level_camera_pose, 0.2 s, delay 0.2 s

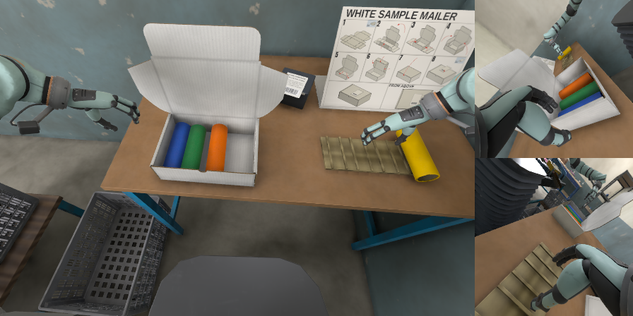R 393 445 327, 6 100 0, -99 6 8, 71, tips 13 -3 105, 17 81 105, 4 81 105. L -280 375 333, 20 98 7, -93 21 -32, 44, tips 13 -11 104, 18 -68 105, 3 -68 105. Base. Head 2 50. Camera 1336, 0 85 53, 100 0 0
R598611332506600500401506508071t500500500i500500500m500500500 L430594333520598507407521468044t500500500i500500500m500500500 B500500500 E500500

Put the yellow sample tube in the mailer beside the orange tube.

R623613331512599499401512508071 L430594333520598507407521469044
